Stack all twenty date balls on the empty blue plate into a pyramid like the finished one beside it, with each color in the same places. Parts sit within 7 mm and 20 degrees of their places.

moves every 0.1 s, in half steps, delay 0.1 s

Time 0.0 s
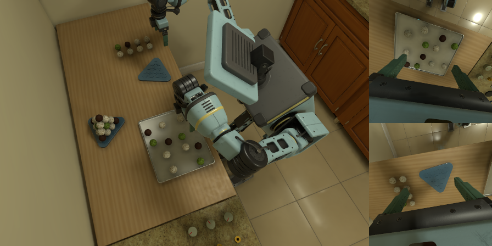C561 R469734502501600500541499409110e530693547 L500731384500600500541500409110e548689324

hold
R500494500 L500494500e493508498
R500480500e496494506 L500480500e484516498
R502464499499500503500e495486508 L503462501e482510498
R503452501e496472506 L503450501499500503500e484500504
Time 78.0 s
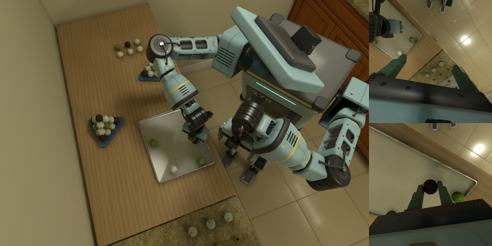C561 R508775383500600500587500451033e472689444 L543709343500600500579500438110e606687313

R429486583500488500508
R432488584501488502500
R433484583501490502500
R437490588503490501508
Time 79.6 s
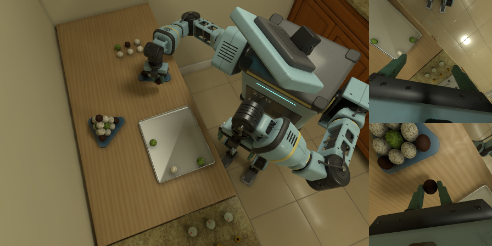C561 R462769468501600499598499483032e510730525 L543709343500600500579500438110e606688313

R475500608503490501500e553494531
R479502609503490501500
R481502606500490500500
R485506600500488500500
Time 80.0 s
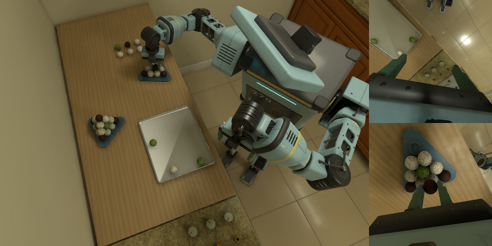C561 R459769488501600499599499489032e521730530 L543709343500600500579500438110e606687313

R489506590503488501500
R494510569503490501500
R497512548500494500500
R497508525500496500500
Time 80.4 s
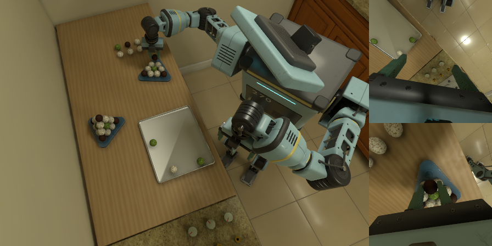C561 R457772505500600499600500497032e527731532 L543709343500600500579500438110e606687313

hold
R500500500
hold
R500504500
R499522498
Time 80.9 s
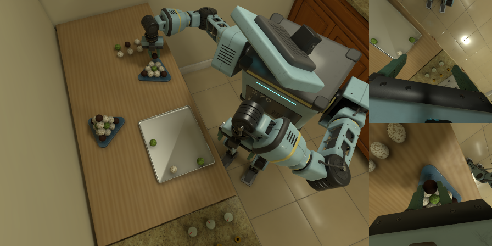C561 R457772505500600500600500498032e527731533 L543709343500600500579500438110e606687313

R499538498
R499538498
R500528500
R500516500
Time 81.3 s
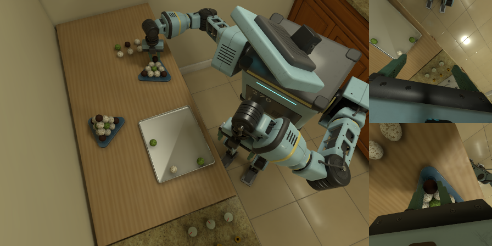C561 R457779505500600500600500498032e528732532 L543709343500600500579500438110e606687313

R500508500
R500504500
R500502500500500500512
hold
